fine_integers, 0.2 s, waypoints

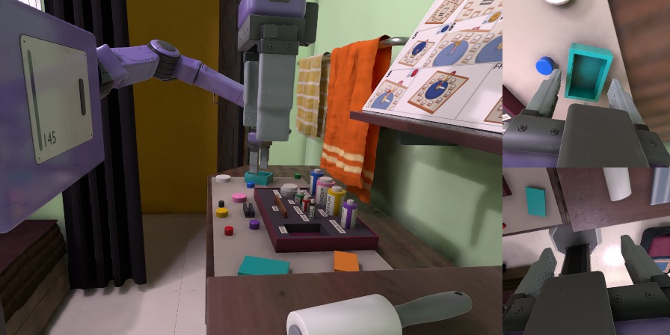R 390 -167 297, 0 0 -100, 0 -100 0, 94. L 511 540 65, 0 0 -100, 56 83 0, 69. Base. Camera 331 -499 333, 14 96 -25, 99 -14 4
38983,-16716,29725,-31406,-25,-19,9400,51149,53994,6464,-9156,-30044,-42,6862,0,0,0

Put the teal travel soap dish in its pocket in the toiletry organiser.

38965,-16778,29732,-31404,-24,-20,9400,51121,53796,5064,-9120,-30072,-29,6862,32,-1,-12
